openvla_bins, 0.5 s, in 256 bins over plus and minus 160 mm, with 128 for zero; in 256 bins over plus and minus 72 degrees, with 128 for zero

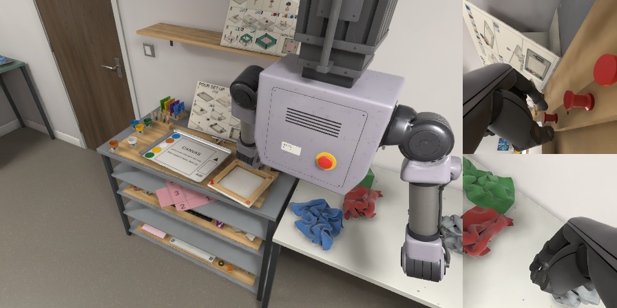R 696 154 1087, -6 84 55, 54 -43 72, 0, tips 15 43 122, 21 53 126, 5 49 125, -12 42 60, -27 39 54. L 45 -12 1610, -70 41 58, -5 79 -62, 13, tips 15 -27 125, 22 -66 126, 5 -44 74, -11 -40 66, -27 -37 60. Base. Camera 1019, 2 -79 -61

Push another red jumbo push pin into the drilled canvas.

128 128 128 128 128 128 0 128 128 128 128 128 128 128 128 128 128 128 128 128 128 128 143 102 102 128 128 128 35 128 128 128 128 128 128 128 128 128 128 128 128 128 128 128 128 128 128
